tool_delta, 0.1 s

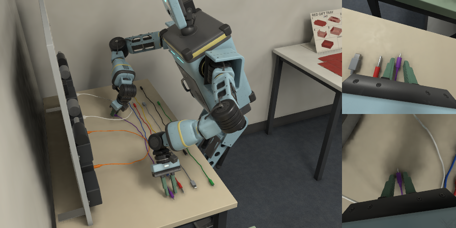R -341 986 1601, -47 82 31, 57 1 82, 24. L -27 986 989, 20 82 -53, -94 0 -35, 24. Base. Camera 1007, -1 53 85, 100 3 0

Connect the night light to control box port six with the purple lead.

R497500505 L497500505500500500500 B500500500
